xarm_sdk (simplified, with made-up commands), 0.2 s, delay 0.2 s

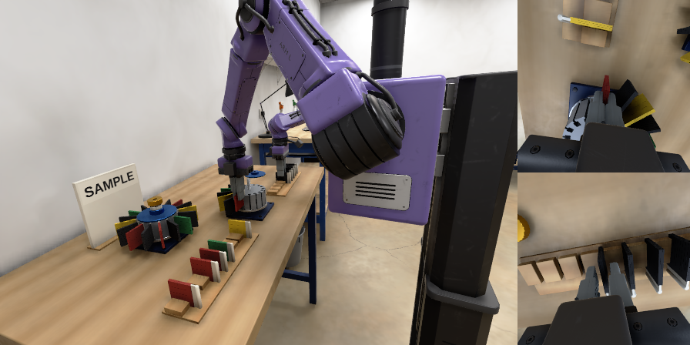R 456 -342 905, 1 0 -100, 14 -99 0, 19. L 437 25 943, 0 0 -100, 99 14 0, 5. Base. Camera 13 627 1231, 48 -83 -29, -88 -48 -7
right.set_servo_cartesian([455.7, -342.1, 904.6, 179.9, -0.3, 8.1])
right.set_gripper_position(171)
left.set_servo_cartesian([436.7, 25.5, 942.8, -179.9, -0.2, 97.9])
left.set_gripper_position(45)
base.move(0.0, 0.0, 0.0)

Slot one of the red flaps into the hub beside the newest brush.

right.set_servo_cartesian([455.9, -342.1, 898.6, 179.9, -0.3, 8.2])
left.set_servo_cartesian([437.3, 25.3, 923.7, -180.0, -0.1, 97.9])
left.set_gripper_position(0)
